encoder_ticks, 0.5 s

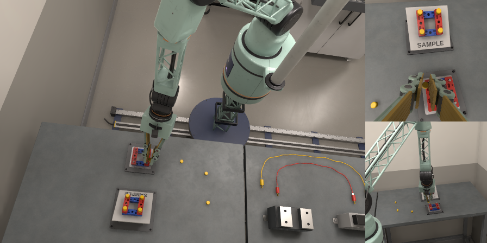R joints -44 50 129 -35 -28 4, 483 560 95, 10 47 -88, 97 -25 -2, 15. Torso joints 347. Base. Camera 443 903 1226, -7 -43 -90, -99 -8 12
1550,2614,3517,1649,1730,2095,15,347,0,0,2048

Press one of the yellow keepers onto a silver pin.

1554,2630,3462,1798,1766,2084,0,347,0,0,2048
